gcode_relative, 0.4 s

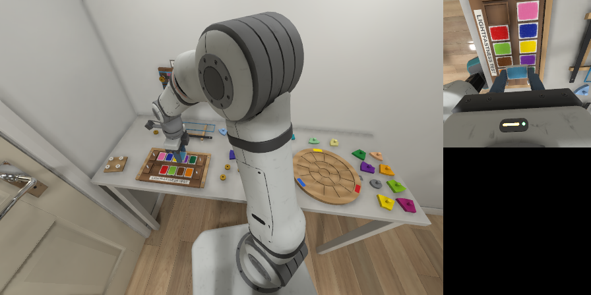R 444 238 914, 0 -1 -100, 96 -26 1, 45. Base. Camera 1 138 1444, 65 -10 -75, -15 -99 0

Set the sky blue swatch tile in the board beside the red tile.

G91 G1 X-4.3 Y98.6 Z-8.2 A0.1 B-0.2 C-0.7 S39.4
